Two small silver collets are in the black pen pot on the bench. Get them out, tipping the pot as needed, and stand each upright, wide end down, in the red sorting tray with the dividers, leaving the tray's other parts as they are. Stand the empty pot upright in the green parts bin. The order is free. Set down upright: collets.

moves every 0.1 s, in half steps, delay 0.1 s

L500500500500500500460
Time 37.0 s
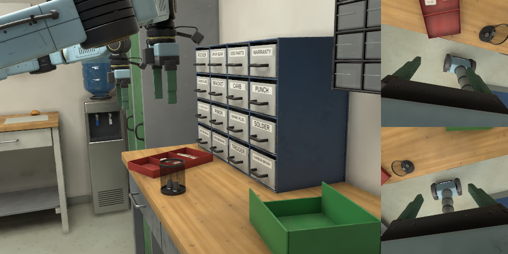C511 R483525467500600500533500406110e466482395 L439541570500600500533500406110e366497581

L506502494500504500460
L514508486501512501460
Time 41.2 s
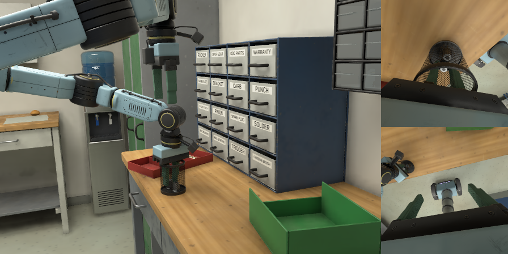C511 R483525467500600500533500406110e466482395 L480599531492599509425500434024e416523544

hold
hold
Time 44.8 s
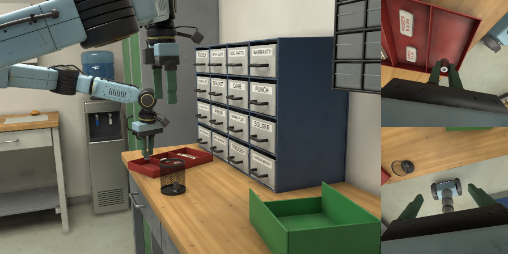C511 R483525467500600500533500406110e466482395 L455590589492599509425500434019e389516571

L500532500
L500528500
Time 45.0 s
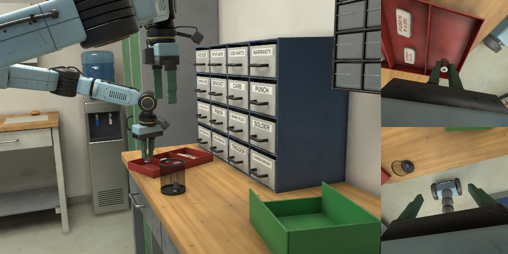C511 R483525467500600500533500406110e466482395 L455593589492599509425500434019e389517571

L500522500
L500516500
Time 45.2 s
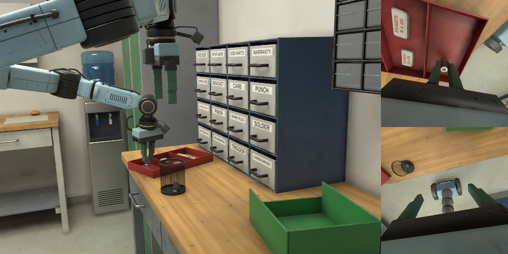C511 R483525467500600500533500406110e466482395 L455596589492599509425500434019e390519570

L500512500
L500508500
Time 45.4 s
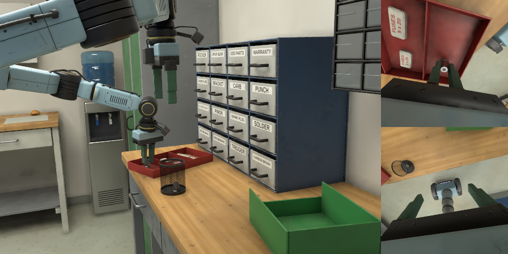C511 R483525467500600500533500406110e466482395 L455597589492599509425500434019e390520570

L500508500
L500508500
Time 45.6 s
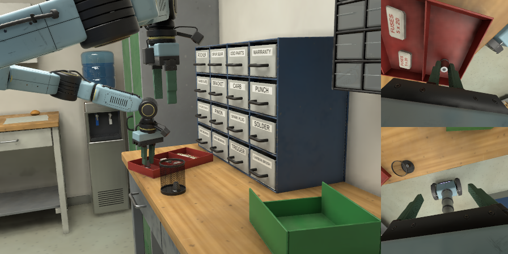C511 R483525467500600500533500406110e466482395 L455598589492599509425500434019e391520569

hold
hold
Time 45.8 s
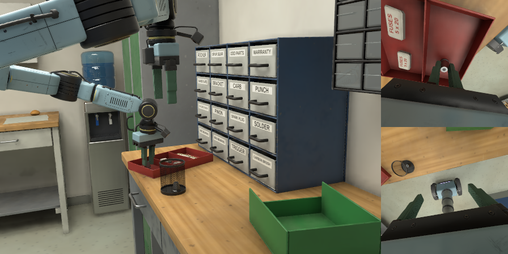C511 R483525467500600500533500406110e466482395 L455599589492599509425500434019e391521569

L500502500500500500510
L500502500500500500506
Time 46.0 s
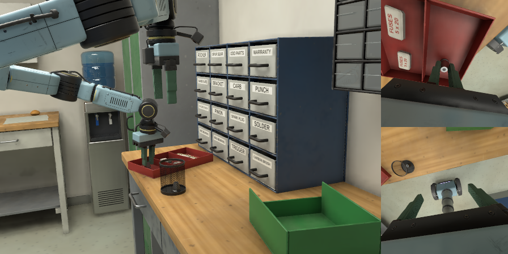C511 R483525467500600500533500406110e466482395 L455599589492599509425500434019e391521569

hold
hold
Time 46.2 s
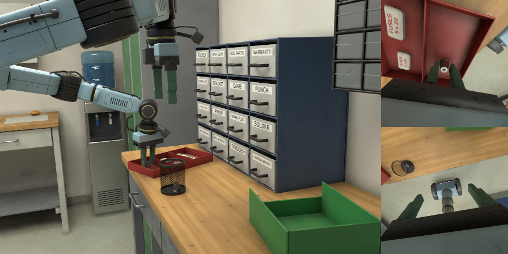C511 R483525467500600500533500406110e466482395 L455599589492599509425500434025e391521569

L499496499
L499478499e494484509
